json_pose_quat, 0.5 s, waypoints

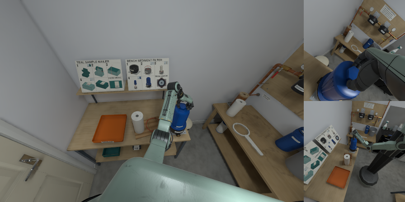R -51 -695 371, 0 0 -100, -93 -38 0, 49, tips 19 21 149, 27 90 150, 5 89 150, -16 90 146. Base. Head -75 46. Camera 51 -78 1020, 19 -67 -72, -96 -27 0
{"arm": {"position": [-0.051, -0.695, 0.371], "rotation": [0.001, 0.829, -0.559, 0.002], "gripper": 0.049, "thumb": [0.019, 0.021, 0.149], "index": [0.027, 0.090, 0.150], "middle": [0.005, 0.089, 0.150], "ring": [-0.016, 0.090, 0.146]}, "base": [0.000, 0.000, 0.000], "head": [-1.301, 0.801]}

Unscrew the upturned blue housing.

{"arm": {"position": [-0.051, -0.695, 0.370], "rotation": [0.000, 0.829, -0.559, 0.002], "gripper": 0.030, "thumb": [0.023, 0.062, 0.136], "index": [0.027, 0.067, 0.145], "middle": [0.005, 0.078, 0.146], "ring": [-0.016, 0.085, 0.146]}, "head": [-1.298, 0.802]}
